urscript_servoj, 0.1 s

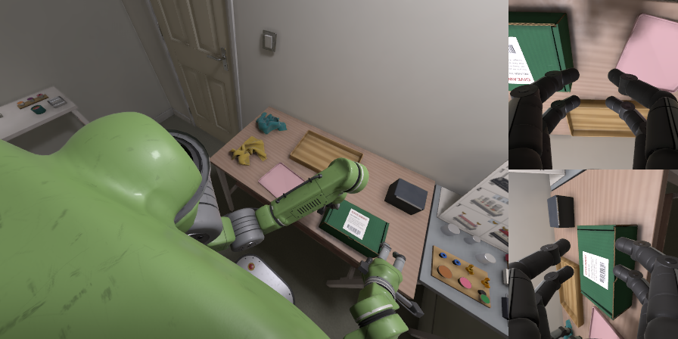R joints -10 -47 19 140 141 72 -8, 402 -211 167, 79 -14 -60, -61 -7 -79, 50, tips 18 -33 147, 18 33 147, -18 33 147, -18 -33 146. L joints -28 -20 67 76 115 143 64, 468 31 166, 26 3 -96, -11 99 0, 32, tips 19 24 147, 18 -24 147, -18 -24 146, -18 24 146. Torso joints 732. Base. Camera 84 46 767, 42 37 -83, 66 -75 0
servoj([-0.1805, -0.8280, 0.3297, 2.4436, 2.4669, 1.2569, -0.1462]) # right
rq_move(153) # right
set_thumb([0.018, -0.033, 0.147]) # right
set_index([0.018, 0.033, 0.147]) # right
set_middle([-0.018, 0.033, 0.147]) # right
set_ring([-0.018, -0.033, 0.146]) # right
servoj([-0.4941, -0.3472, 1.1665, 1.3327, 2.0029, 2.4912, 1.1245]) # left
rq_move(191) # left
set_thumb([0.019, 0.024, 0.147]) # left
set_index([0.018, -0.024, 0.147]) # left
set_middle([-0.018, -0.024, 0.146]) # left
set_ring([-0.018, 0.024, 0.146]) # left
set_torso([0.732])
set_base([0.000, 0.000, 0.0000])

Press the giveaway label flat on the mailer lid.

halt
